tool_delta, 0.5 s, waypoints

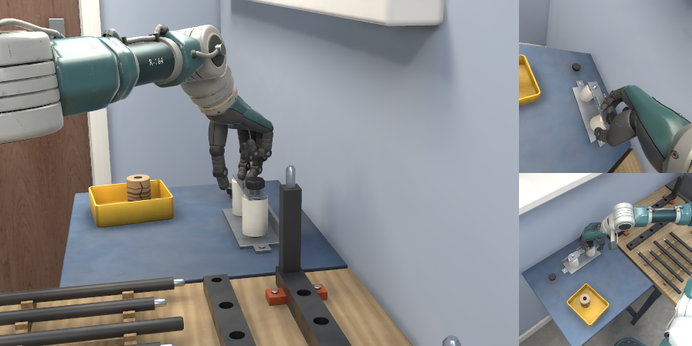R -37 296 968, 0 100 -1, 61 1 79, 37, tips 15 21 124, 24 73 125, 6 73 125, -10 40 66, -21 39 59. Base. Camera 1197, 0 29 96, 100 0 0

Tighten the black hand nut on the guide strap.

R456514503500501485499t500500500i501500500m500495498r500500500l500500499 B500500499
